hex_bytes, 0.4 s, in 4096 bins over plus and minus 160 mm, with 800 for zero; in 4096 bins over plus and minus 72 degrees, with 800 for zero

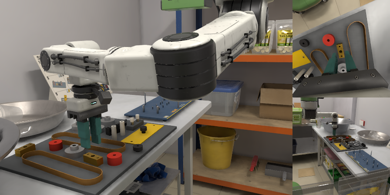R -159 274 689, 0 100 0, -61 0 -79, 26. Base. Camera 348, -1 23 97, 100 4 0

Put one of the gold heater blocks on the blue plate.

7FB7F085C800800800AA5800802801
